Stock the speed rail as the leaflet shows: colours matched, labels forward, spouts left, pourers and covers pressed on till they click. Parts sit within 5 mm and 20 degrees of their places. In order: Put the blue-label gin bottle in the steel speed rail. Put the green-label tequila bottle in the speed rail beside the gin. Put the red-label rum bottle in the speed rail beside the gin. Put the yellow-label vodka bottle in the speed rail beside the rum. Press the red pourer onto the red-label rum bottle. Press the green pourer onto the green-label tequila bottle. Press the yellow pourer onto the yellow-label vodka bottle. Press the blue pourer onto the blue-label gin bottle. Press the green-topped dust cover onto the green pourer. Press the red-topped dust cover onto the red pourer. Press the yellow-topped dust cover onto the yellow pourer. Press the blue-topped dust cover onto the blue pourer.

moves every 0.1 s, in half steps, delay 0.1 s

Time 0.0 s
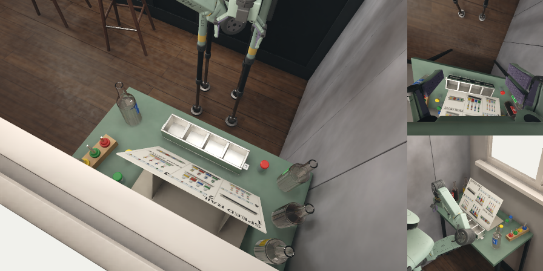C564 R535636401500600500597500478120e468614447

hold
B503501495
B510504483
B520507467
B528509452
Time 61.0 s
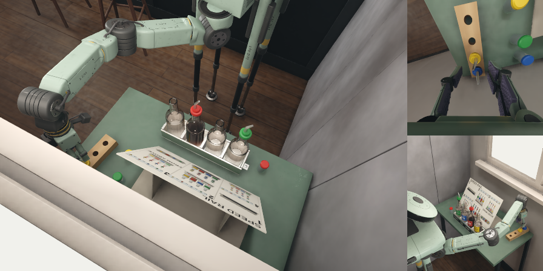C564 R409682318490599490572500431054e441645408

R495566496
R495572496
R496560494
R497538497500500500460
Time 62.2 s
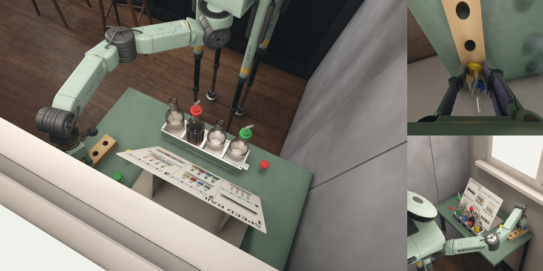C564 R408700317490599490572500431034e439654409

R500480500
R500458500
R506444502500506500500
R512440507500516500500
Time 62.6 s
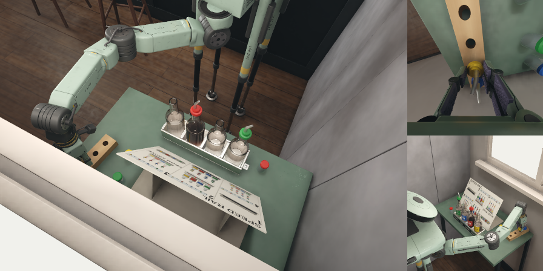C564 R408695317490599490572500430034e439652408

R528442521500536500500
R545446532500556500500
R557450540500570500500
R561452541501578498500e499474523
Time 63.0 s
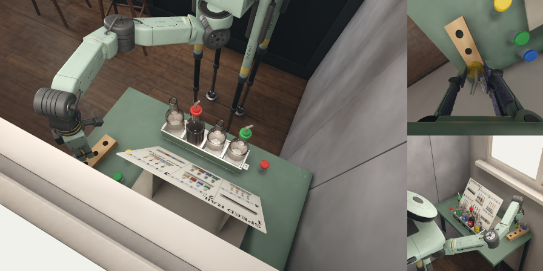C564 R415682323487599493545500411034e439645412

R560456539501580498500
R559460536501580498500
R557462535501582498500
R555464534501582498500
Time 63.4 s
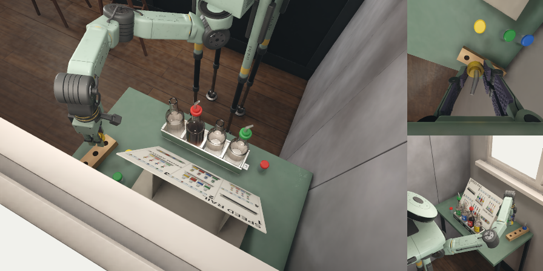C564 R430672332486599502479499402034e440637417

R553466529501580498500
R552466527501582498500
R548466525501582498500
R545466522501580498500
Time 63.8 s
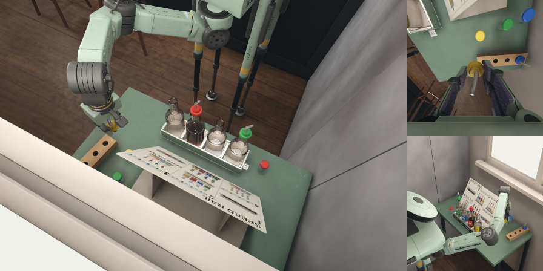C564 R440665338489599509431499427034e441632418

R543466521501580498500
R541466520501580498500
R539466521500580500500
R539462521500582500500
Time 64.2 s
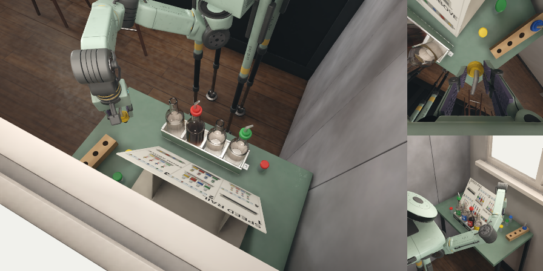C564 R449657342497599514402500479034e444626419

R540460519500580500500
R542462518501580498500
R549462519501582498500e512472523
R554462521500580500500e506482522
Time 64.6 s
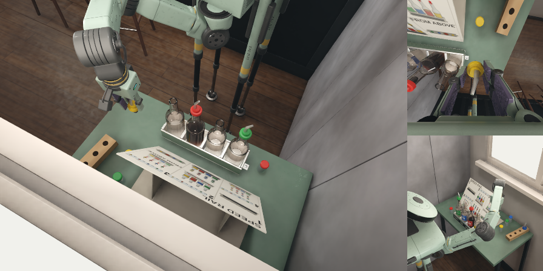C564 R460648347506599512412500547034e448617425

R561464520500578500500e501492518
R568466518501580498500e497498512
R572472516501576498500e499498513
R574480516501572498500e496502509
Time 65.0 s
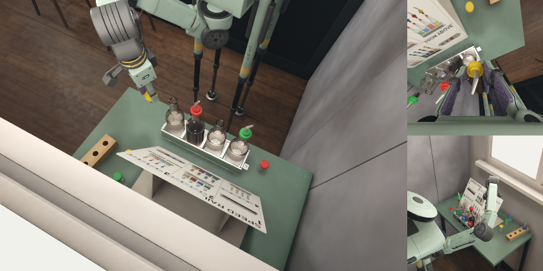C564 R473641351511599507447500585034e448615428

R562496513501560498500e488516502
R546512509501544498500e488518502
R526516505501524498500e494510504
R510512502
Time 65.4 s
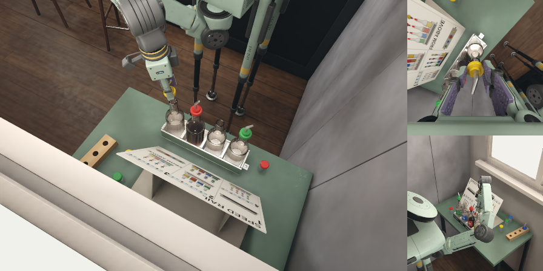C564 R485641354513599503484499599034e446617429

R502508501
R500506500500500500500
hold
hold
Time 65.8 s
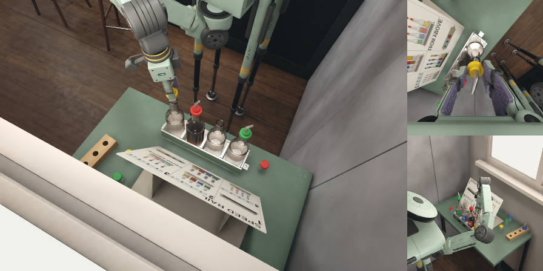C564 R485643354514599502486500599034e446618429

R500512500
R502526501
R502538501
R500542500
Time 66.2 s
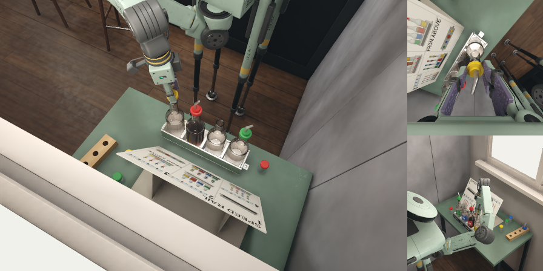C564 R486646354514599502486500599034e445619430

R498534499
R500522500
R500516500
R500522500
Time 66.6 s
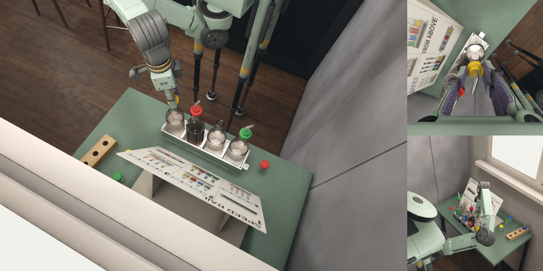C564 R486652354514599502486500599034e443621431

R500522500
hold
hold
R501512498
R501504498502500501513
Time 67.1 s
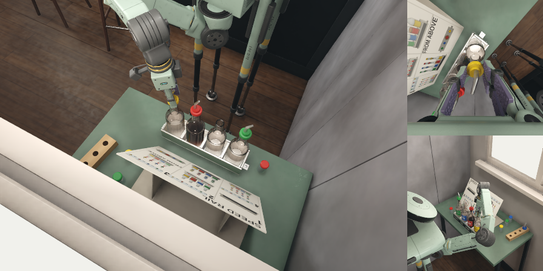C564 R486652354514599501486501599034e443621431

R500502500
R500500500
hold
R500494500500500500507
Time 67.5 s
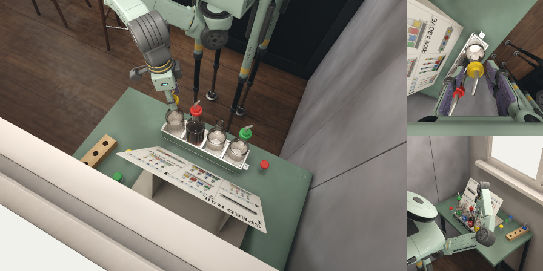C564 R486652354513599502486500599047e443621431

R498478499
R494458499
R478448499500506500500
R460452498500516500500
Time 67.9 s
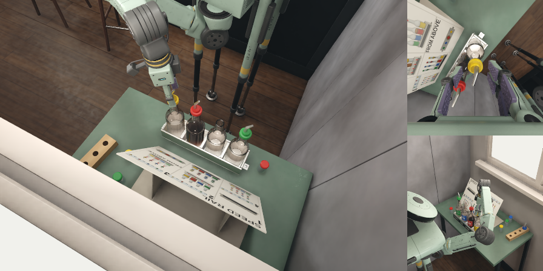C564 R483644354514599502488500599054e445618431

R431466494500530500500
R405482488500546500500e498498519
R393504476499558497500
R389524465498566495500e489516506
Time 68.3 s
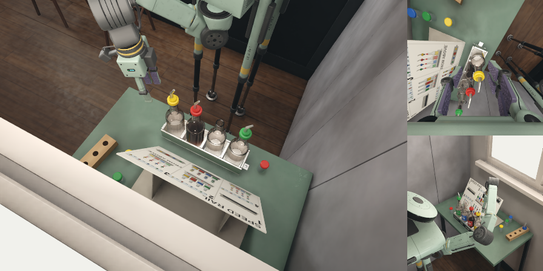C564 R464640351515599497521500598054e445617434

R393540456497572492500e476538494
R396554449493578491500e475544493
R398560448491578492500e480536500
R399560450490576493500
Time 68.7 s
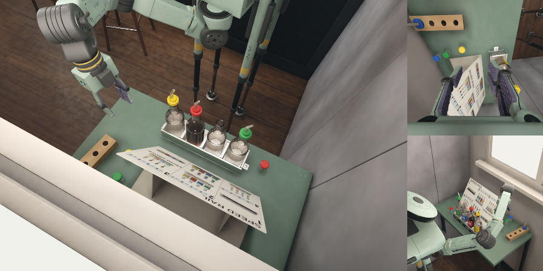C564 R441650340517597485570499572054e441625433

R402558449491570496500
R404560444493564497500
R408562436496558500500
R414562432499552502500
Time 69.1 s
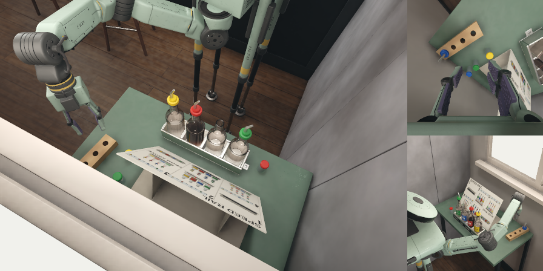C564 R423662330511596474594499535054e440629430

R417564430501548503500
R424564433500542504500
R439558444500532504500
R456550455501524503500
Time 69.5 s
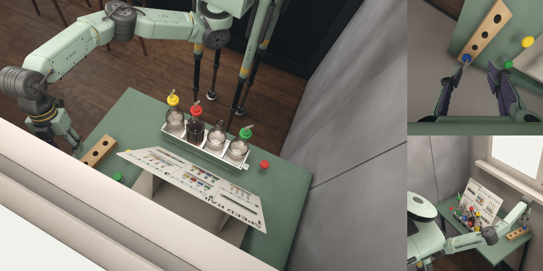C564 R405675316502596474600499502054e442635414

R477532473501514503500
R491518485
R498508495499502502500
hold
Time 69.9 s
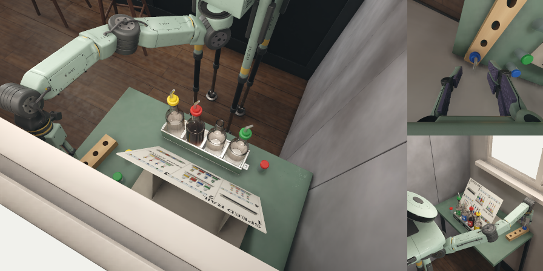C564 R401681311499597475600500493054e445640404

hold
R501500498
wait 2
R500524496
R499548491
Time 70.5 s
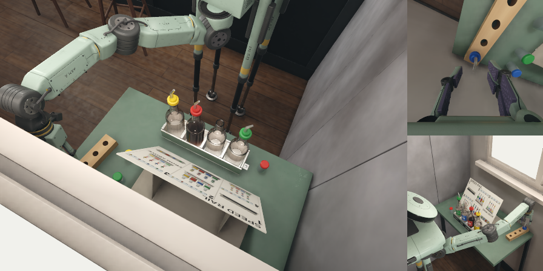C564 R401682311498597474600500493054e444641404

R497566486
R499572487
R500560489
R499538493500500500460
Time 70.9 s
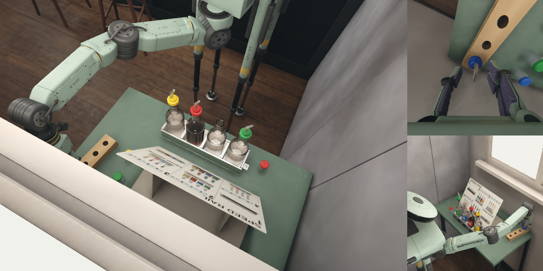C564 R400694308498597474600500493054e443646404

R500518496500500500460
R501510498499500502460
R500502500499500502460
R497500501500500500462
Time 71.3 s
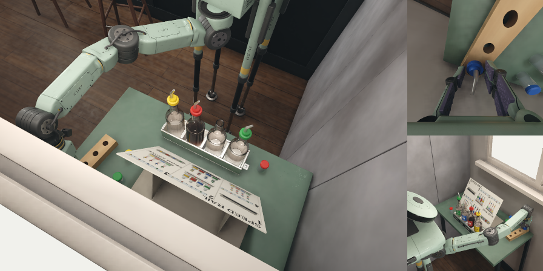C564 R401700307498597474600500493038e443649403

hold
hold
hold
hold
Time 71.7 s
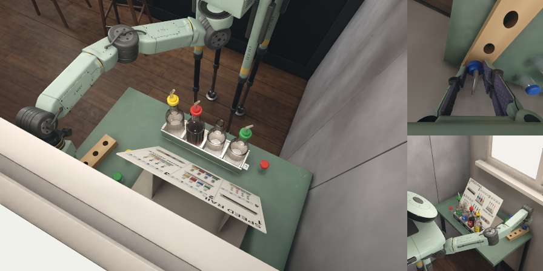C564 R400700308498597474600500493034e443649403

R501482498
R501460498
R506444502500498500500
R512438507500494500500
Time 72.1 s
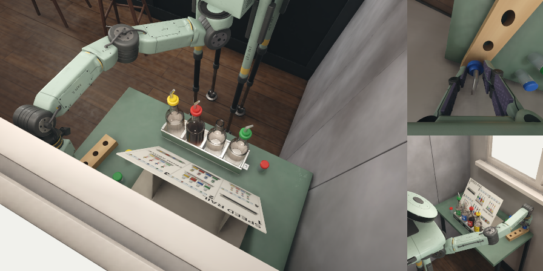C564 R400696307498597474600500493034e444647402

R533432519500484500500
R559428530500474500500
R578424536500464500500
R588426538501460498500
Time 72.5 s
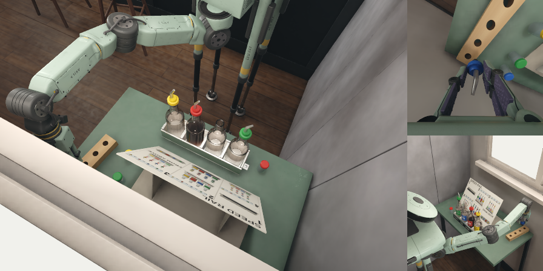C564 R410679312501596474600501508034e442636412

R596428535502458496500
R600430532502458496500
R604430527501456498500
R608432522501456498500
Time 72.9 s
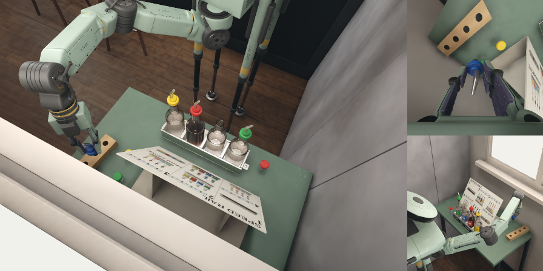C564 R428665319508597475594501534034e442630419

R610436517503456499500e512478498
R610440512503458499500
R613442509501456498500
R615444510501456498500
